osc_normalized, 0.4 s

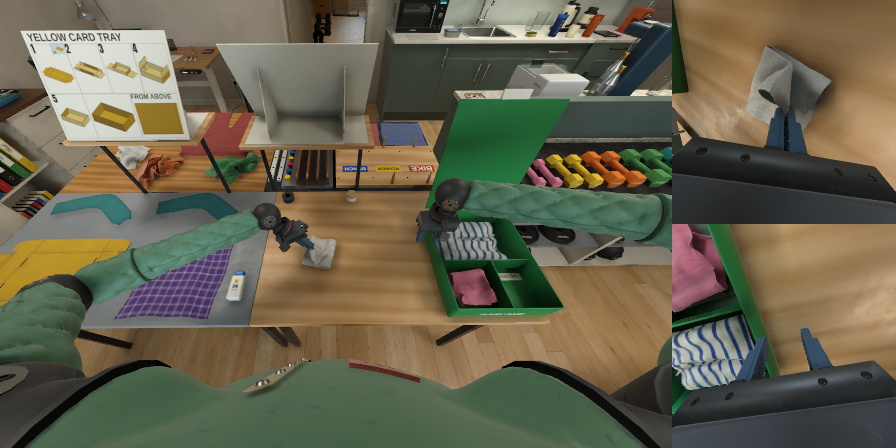R 559 -308 133, 0 1 -100, 0 100 1, 46. L 588 99 46, 0 -58 -82, 0 82 -58, 3. Base. Head 0 52. Camera 137 -1 763, 61 0 -79, 0 -100 0

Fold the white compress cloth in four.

[0.001, -0.002, -0.001, 0.000, 0.000, 0.000, 0.16, 0.001, 0.027, -0.049, -0.114, 0.002, -0.001, 1.00, 0.000, 0.000, 0.000, 0.000, 0.000]
